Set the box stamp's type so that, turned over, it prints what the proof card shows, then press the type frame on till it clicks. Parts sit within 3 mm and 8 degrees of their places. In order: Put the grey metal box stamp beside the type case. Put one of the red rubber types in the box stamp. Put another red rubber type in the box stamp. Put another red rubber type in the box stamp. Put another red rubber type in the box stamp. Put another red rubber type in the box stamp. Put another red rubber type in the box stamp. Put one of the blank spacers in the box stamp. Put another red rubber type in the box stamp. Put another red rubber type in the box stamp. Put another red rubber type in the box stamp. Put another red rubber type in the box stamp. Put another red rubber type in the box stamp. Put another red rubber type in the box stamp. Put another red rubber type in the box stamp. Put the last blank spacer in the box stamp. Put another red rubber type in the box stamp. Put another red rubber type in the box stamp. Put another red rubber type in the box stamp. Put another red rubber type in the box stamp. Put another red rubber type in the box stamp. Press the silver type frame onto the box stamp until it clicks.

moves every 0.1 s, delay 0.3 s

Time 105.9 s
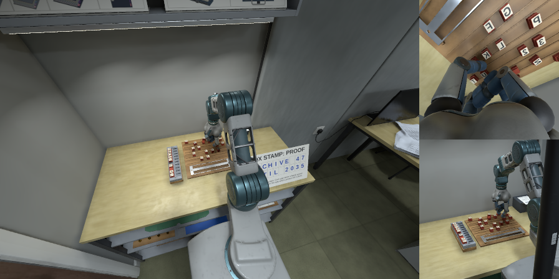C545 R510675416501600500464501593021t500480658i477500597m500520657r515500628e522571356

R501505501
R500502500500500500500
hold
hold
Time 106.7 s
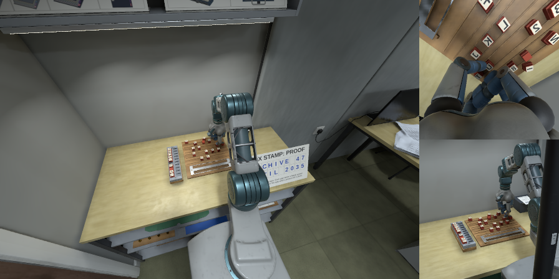C545 R514678421500600500475500597021t500480658i477500597m500520657r515500628e525576361

R500512500
R500508500
R500504500
hold
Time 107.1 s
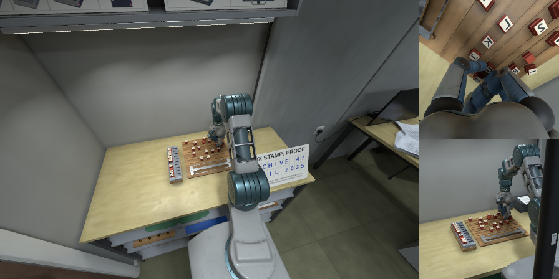C545 R514682421500600500475500597021t500480658i477500597m500520657r515500628e525577362

hold
Rt500504500m500495500
hold
Rt500504500m500496500
hold
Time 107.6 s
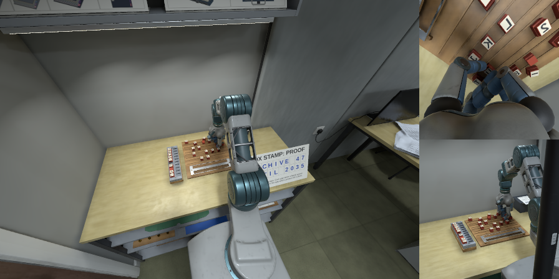C545 R514684421500600500475500597021t500480658i477500597m500520657r515500628e525578363

Rt500504499m500496499
Rt500505498m500495498
Rm500493498
Rt500505497m500492497
Rm500491497
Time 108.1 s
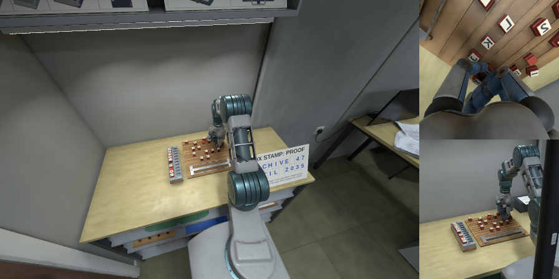C545 R514684421500600500475500597014t500484658i477500597m500517658r515500628e525578363

hold
hold
R500495500
R500488500
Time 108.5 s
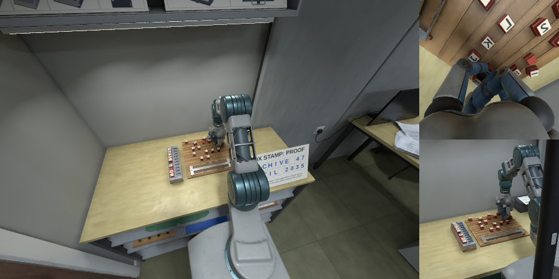C545 R514684421500600500475500597013t500484657i477500597m500516659r515500628e525578363

R499480499500501500500
R496476499500503500500
R485478497500510501500
R471484494499519501500
R453492490498531502500
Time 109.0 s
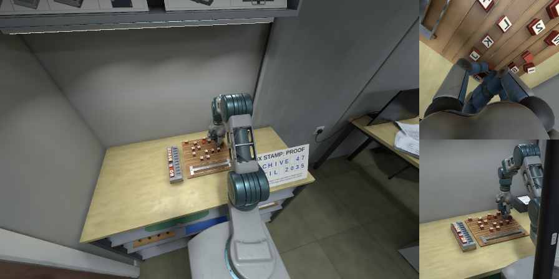C545 R514679421500600500476500597013t500484657i477500597m500516659r515500628e525576361

R438497488498541503500
R429500485497548503500
R424500484496552503500
R423500484496552503500
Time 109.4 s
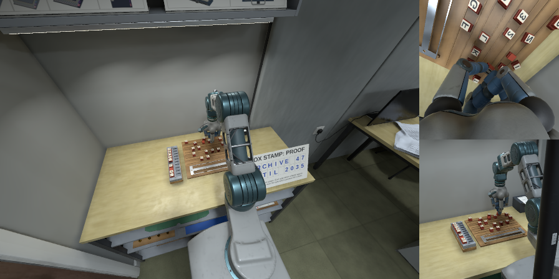C545 R503672419498600499503501600013t500484657i477500597m500517659r515500628e519573357

R426500485496550503500
R437500487496543503500
R451500489496534503500
R469502493497523502500
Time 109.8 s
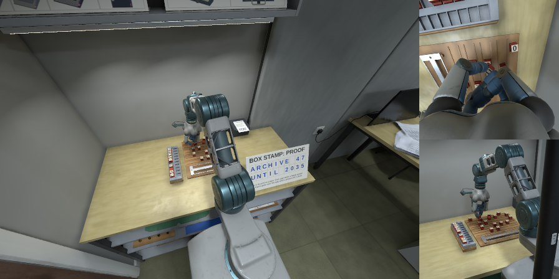C545 R471672412493600497568507573013t500484657i477500597m500516659r515500628e502575355

R484503497499513501500
R494503499500505501500
R498501500500501501500
hold
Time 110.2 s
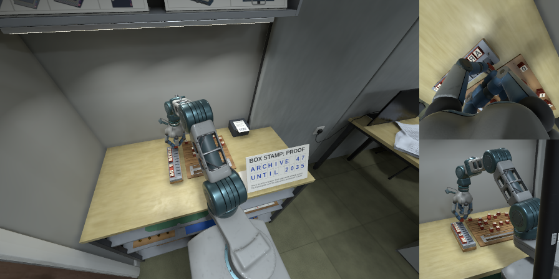C545 R450672407489599497595512530013t500484657i477500597m500516659r515500628e491579353

hold
hold
R502505500500500499500
R503510500501500498500
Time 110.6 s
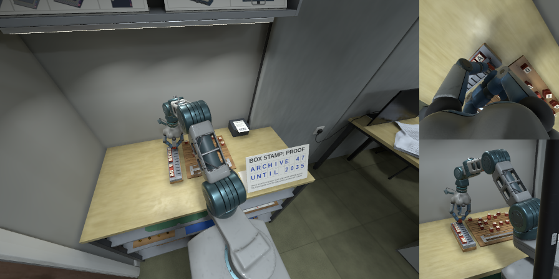C545 R448673407488599497596512526013t500484657i477500597m500516659r515500628e490580353

R503511500
R503509500
R502506501
R501504501
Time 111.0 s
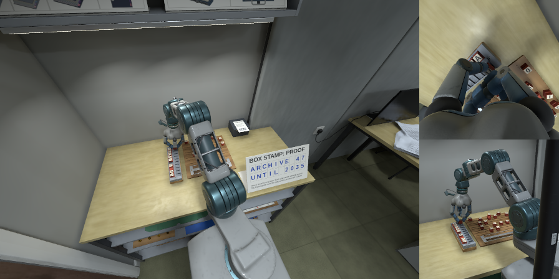C545 R449676407489599497596511526013t500484657i477500597m500516659r515500628e489580353

R500502500
hold
hold
Rt500492499m500507500
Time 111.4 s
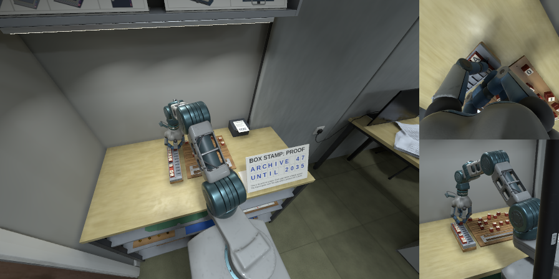C545 R449678407490599498596511526013t500484657i477500597m500516659r515500628e489581354

Rt500489499
Rt500488499m500507499
Rt500497501m500504500
Rt500504502m500501500
